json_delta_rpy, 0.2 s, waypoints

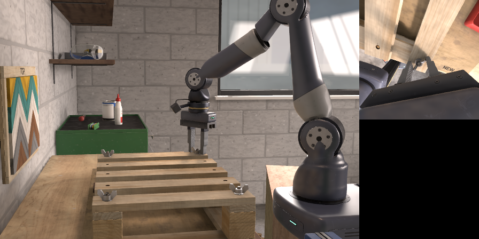R 365 -215 146, 1 0 -100, 63 -78 1, 37. Base. Camera 634 1035 403, -16 -98 -13, -99 17 1

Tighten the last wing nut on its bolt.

{"arm": {"position": {"x": -0.8, "y": -0.7, "z": -0.3}, "grip": 0.70}, "base": {"forward": 0.0, "left": -0.1, "turn_left": 0.0}}
